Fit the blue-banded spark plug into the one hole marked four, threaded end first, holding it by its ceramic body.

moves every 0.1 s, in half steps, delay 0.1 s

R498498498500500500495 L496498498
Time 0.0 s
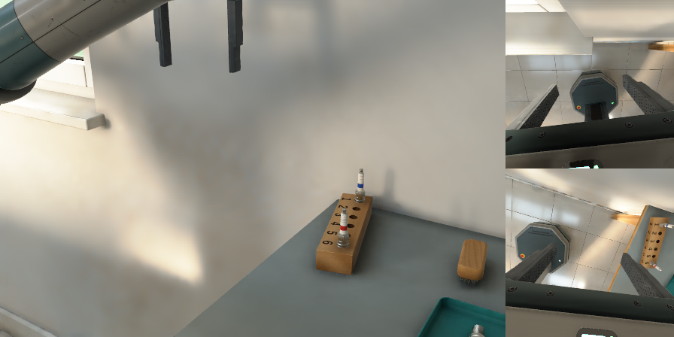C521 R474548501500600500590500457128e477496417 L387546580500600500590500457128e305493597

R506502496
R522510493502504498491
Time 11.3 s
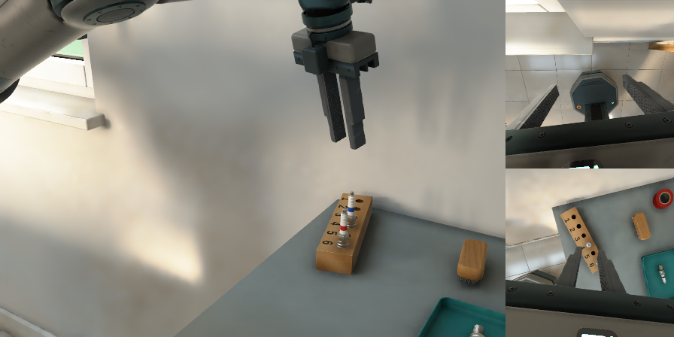C521 R534570460521597514556500417032e461500388 L387546580500600500590500457128e305493597

hold
hold
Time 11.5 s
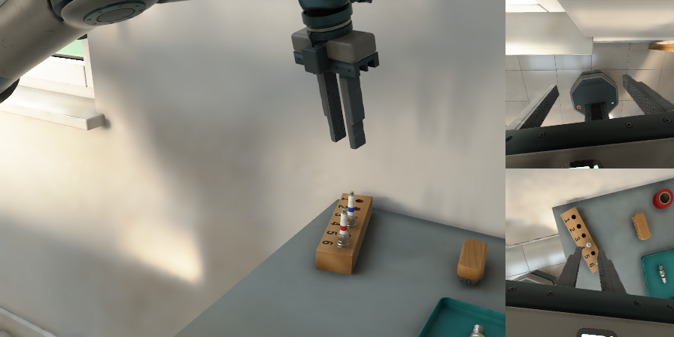C521 R534570460521597514556500417032e461500388 L387546580500600500590500457128e305493597

hold
hold
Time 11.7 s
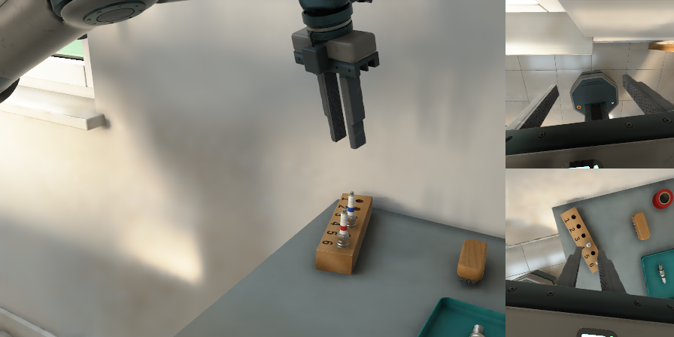C521 R534570460521597514556500417032e461500388 L387546580500600500590500457128e305493597

hold
hold
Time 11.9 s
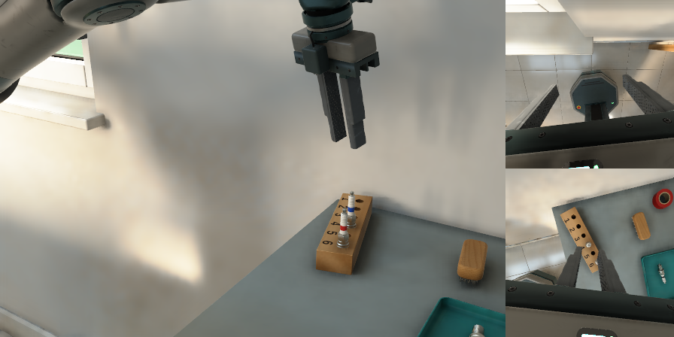C521 R534570460521597514556500417032e461500388 L387546580500600500590500457128e305493597

done
